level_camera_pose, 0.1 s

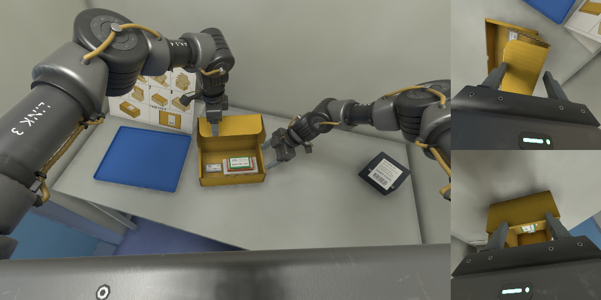R 157 738 425, -51 86 -4, 8 0 -100, 76. L -36 598 479, 0 100 -1, -7 1 100, 76. Base. Camera 826, 0 85 53, 100 0 0
R539685356449586496508500400076 L491650370500600499493501600076 B500500500

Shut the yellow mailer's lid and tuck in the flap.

R539686357450586496508500400076 L491651370500600500493500600050
